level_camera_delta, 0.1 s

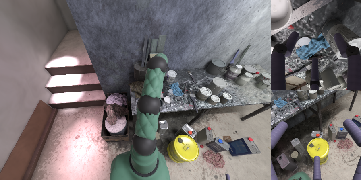R 445 632 -48, 49 33 81, 84 -41 -34, 102. L 275 754 733, 23 94 25, -15 -22 96, 71. Camera 919, 0 79 61, 100 0 0

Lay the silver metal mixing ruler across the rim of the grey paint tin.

R500500500500500500501 L507551528515541521500
